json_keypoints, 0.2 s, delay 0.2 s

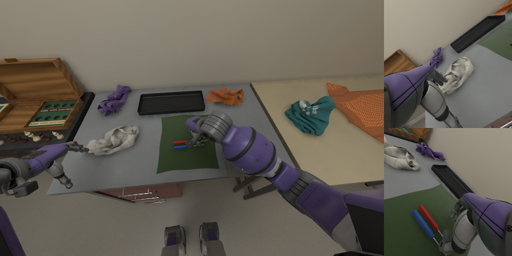R 429 -36 864, 0 -1 -100, 93 38 0, 16, tips 17 25 107, 17 69 108, 6 44 74, -10 40 66. L 315 359 925, 0 0 -100, -100 0 0, 96, tips 15 12 123, 21 -106 124, 4 -106 125, -13 -107 122. Base. Head -5 55. Camera 143 -6 1341, 57 -5 -82, -9 -100 0
{"right": {"points": [429.1, -35.6, 984.5, 412.2, -43.2, 864.6, 445.7, -29.5, 864.4], "thumb": [16.8, 25.1, 106.7], "index": [16.9, 69.0, 108.0], "middle": [6.3, 43.5, 74.0], "ring": [-9.6, 40.4, 65.5]}, "left": {"points": [314.6, 359.2, 1044.8, 256.8, 359.0, 924.7, 372.8, 359.0, 924.9], "thumb": [15.0, 12.0, 123.1], "index": [21.1, -105.7, 124.2], "middle": [4.0, -106.2, 125.3], "ring": [-12.6, -106.9, 121.5]}, "base": [0.0, 0.0, 0.000], "head": [-0.086, 0.958]}

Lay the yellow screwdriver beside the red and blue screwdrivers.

{"right": {"points": [419.3, -78.9, 990.9, 404.2, -90.2, 871.0, 433.1, -67.7, 870.9], "thumb": [16.6, 24.8, 107.2], "index": [16.8, 69.0, 107.9], "middle": [6.3, 43.5, 74.1], "ring": [-9.7, 40.2, 65.3]}, "left": {"points": [314.7, 359.0, 1044.9, 256.9, 358.9, 924.8, 372.9, 358.9, 925.0]}}
